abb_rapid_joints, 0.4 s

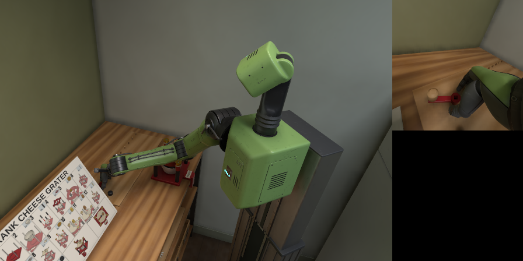R joints 0 39 89 -78 105, 447 -519 884, 31 -3 -95, -10 -100 0, 26, tips 15 19 124, 15 75 125, 6 43 74, -10 40 66. Torso joints 812. Base. Camera 532 486 1849, -40 -73 -56, -90 43 9
MoveAbsJ [0.1,39.3,88.7,-77.9,105.4], vmax, fine, tool0;
g_MoveTo 25.7;
Set_thumb [15.4,18.5,124.5];
Set_index [15.2,75.1,125.1];
Set_middle [6.4,43.3,74.4];
Set_ring [-10.0,40.4,65.9];
Set_torso [811.9];
Set_base [0.0,0.0,0.0];

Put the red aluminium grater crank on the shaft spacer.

MoveAbsJ [0.2,39.1,87.9,-76.8,104.9], vmax, fine, tool0;
g_MoveTo 24.5;
Set_thumb [15.5,21.0,124.3];
Set_index [15.2,74.3,125.1];
Set_middle [6.4,43.3,74.5];
Set_ring [-10.0,40.8,65.6];
